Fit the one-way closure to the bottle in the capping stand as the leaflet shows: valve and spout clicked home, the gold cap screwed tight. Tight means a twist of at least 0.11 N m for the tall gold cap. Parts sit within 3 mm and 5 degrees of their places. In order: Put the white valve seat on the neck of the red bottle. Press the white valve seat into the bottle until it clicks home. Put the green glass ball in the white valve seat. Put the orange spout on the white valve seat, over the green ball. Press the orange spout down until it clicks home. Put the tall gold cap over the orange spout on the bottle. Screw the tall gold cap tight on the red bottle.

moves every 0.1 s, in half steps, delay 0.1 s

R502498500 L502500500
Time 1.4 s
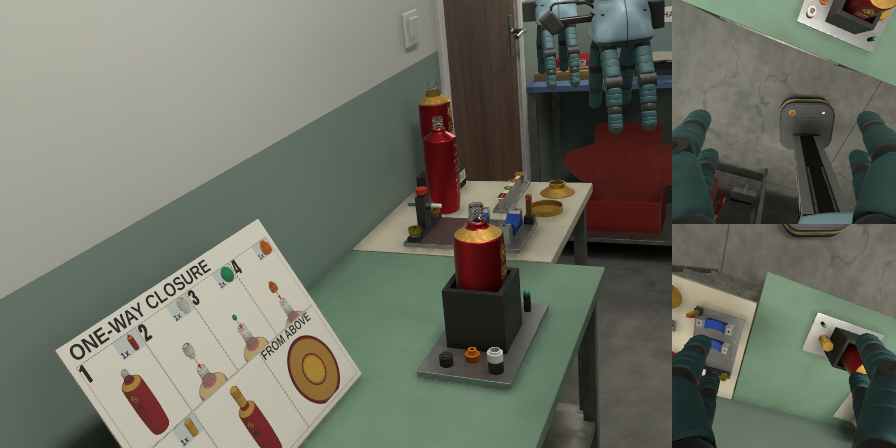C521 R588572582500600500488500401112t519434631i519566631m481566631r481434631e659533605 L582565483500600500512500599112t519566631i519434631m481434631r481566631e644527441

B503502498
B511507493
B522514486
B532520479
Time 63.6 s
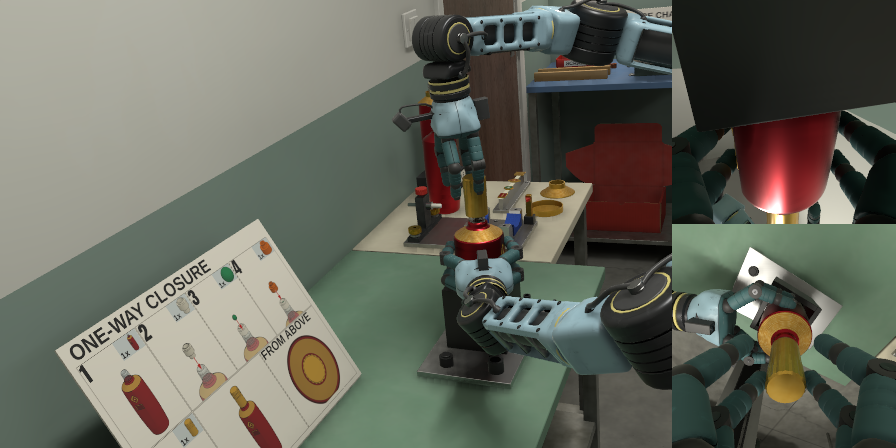C521 R538599534505600501493500600047t519468631i519532631m481524635r481479634e601555572 L542630533511500599401500511074t519545631i519454631m481455631r481544631e569602415

R504502518500592500500
R508502521500610500500
R512502521500620500500
R516500521500624502500
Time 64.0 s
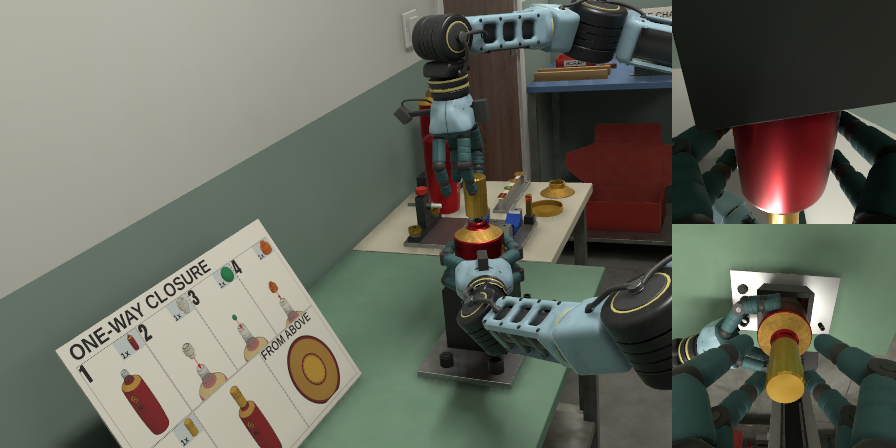C521 R538599536505600498546500589047t519468631i519532631m481523635r481478634e602554574 L542630533511500599401500511074t519545631i519454631m481455631r481544631e569602415

R520502516500624500500
R521502514500626500500
R525502510500624500500
R525502506500624500500e520476524
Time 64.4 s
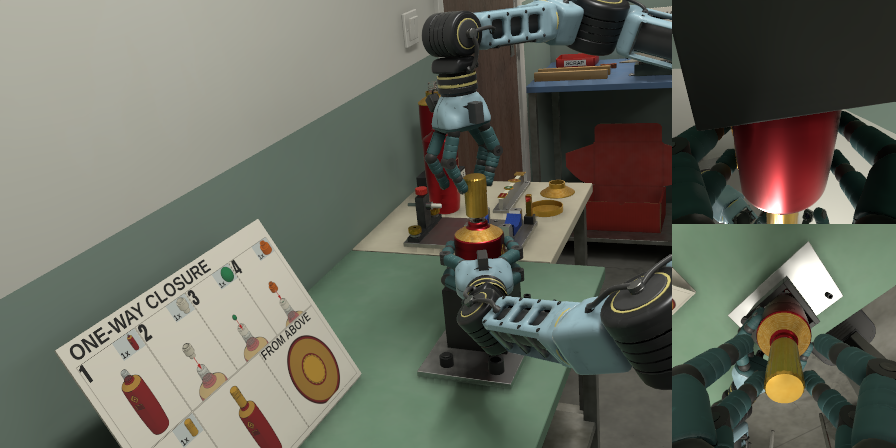C521 R541599539502600495594500533047t519468631i519532631m481523634r481478634e605552581 L542630533511500599401500511074t519545631i519454631m481455631r481544631e569602415

R526502502500624500500
R526502498500624498500
R524502494500624498500
R521502490500624498500
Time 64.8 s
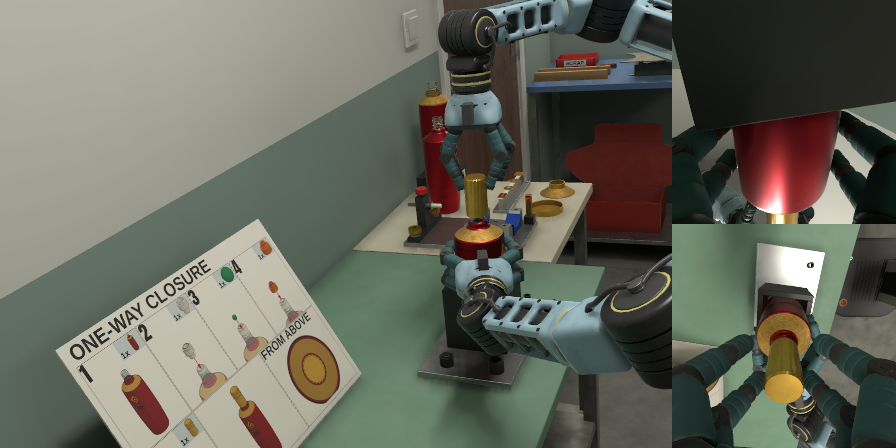C521 R545599539497600495591500459047t519468631i519532631m481522634r481478634e609548585 L542630533511500599401499511074t519545631i519454631m481455631r481544631e569602415

R519502486500624498500
R516502482500624498500
R512502481500624498500
R508502479500624500500e503470466
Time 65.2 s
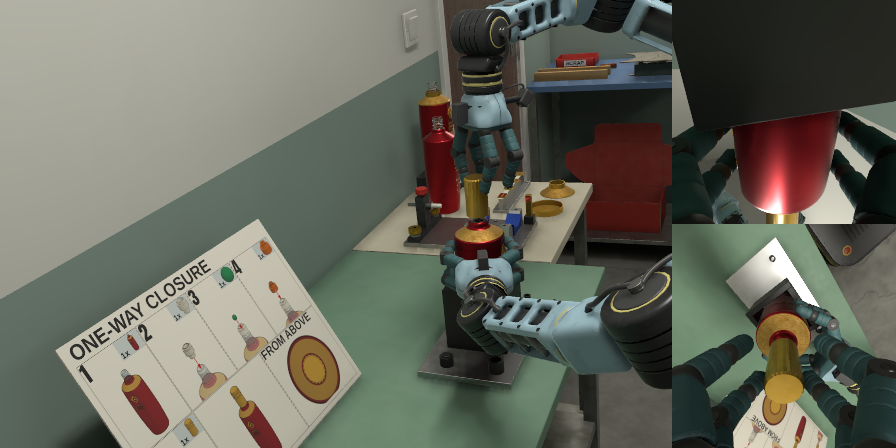C521 R547599536495600498538500408047t519468631i519532631m481522634r481478634e611544585 L542630533511500599401499511074t519545631i519454631m481455631r481544631e569602415

R506502479500624500500
R502502480500622498500
R498502482500610498500
R497502484500594498500
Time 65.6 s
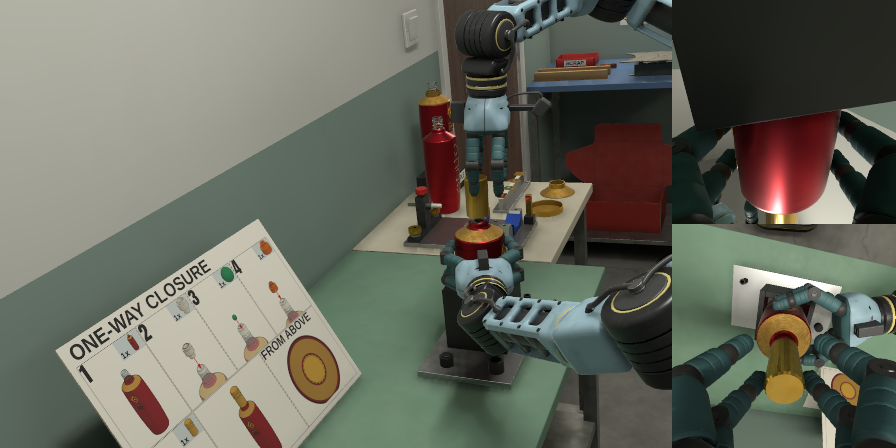C521 R547599533495600502466500406047t519468631i519532631m481523634r481478634e612538579 L542630533511500599401499511074t518545631i519454631m481455631r481544631e569602415

R497502490500560500500
R502502496500530500500
hold
hold
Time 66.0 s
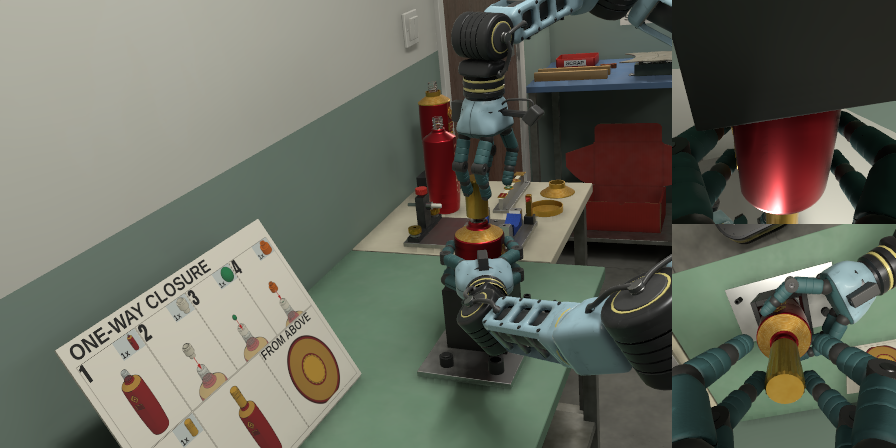C521 R546599531496600504435500424047t519468631i519532631m481523635r481478634e611537574 L542630533511500599401499511074t518545631i519454631m481455631r481544631e569602415

hold
Rm500493498r500508498
R504502502500494500500m500498500r500503500
R507502505500468498500t500499500i500501500m500501500r500499500
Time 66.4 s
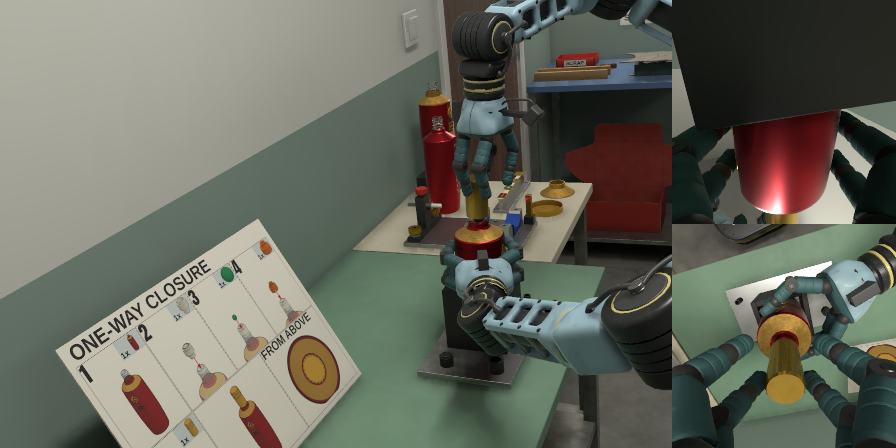C521 R546599531496600504435500424047t519468631i519532631m481523634r481479634e611537574 L542630533511500599401499511074t518545631i519454631m481455631r481544631e569602415

R509502509500434498500t500496500i500504500m500503500r500496500
R509500515500400498500t500494500i500506500m500504499r500494499
R508498521500380498500t500497500i500503500m500513497r500485497
R504498524500370498500t500503500i500498500m500509497r500490497
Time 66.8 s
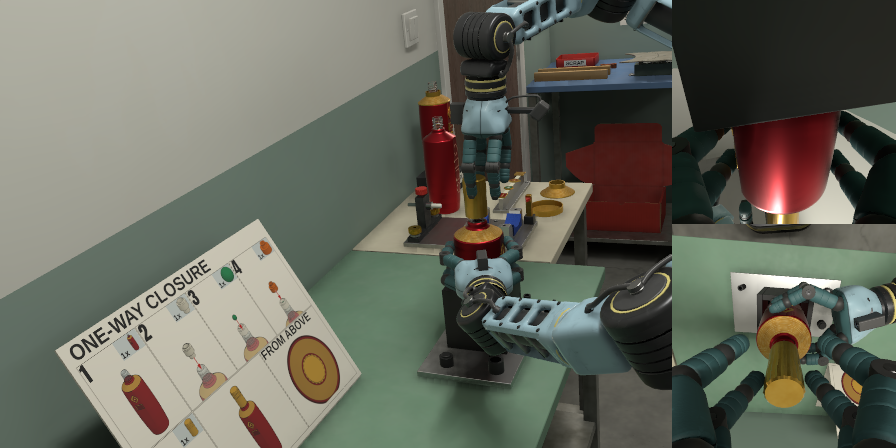C521 R547600533495600502472500404055t519464631i519535631m481527634r481474634e611538577 L542630533511500599401500511074t519545631i519454631m481455631r481544631e569602415

R500498524500368498500i500496500m500504498r500495498
R496500522500366500500m500499499r500501499
R492500521500366500500
R490500517500366500500m500498500
